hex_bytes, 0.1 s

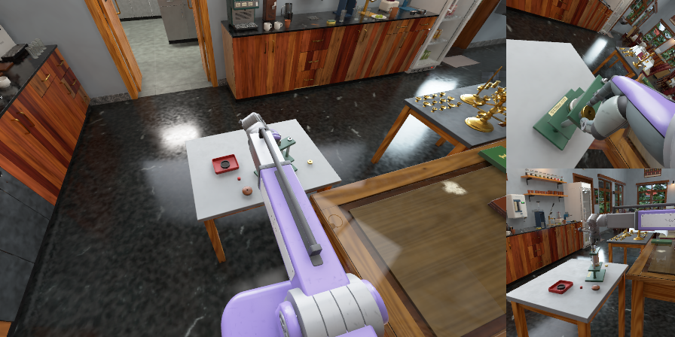R 71 688 736, -1 100 0, 75 0 66, 6, tips 14 28 122, 17 65 123, 7 33 77, -9 29 70, -16 30 60. Base. Head -12 49. Camera 920, 0 76 66, 100 0 0

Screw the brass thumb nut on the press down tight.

8008008007FC7FF81BFFF8138417D98187C57D88007FA7EF8017FC7F2800800800800800800800800
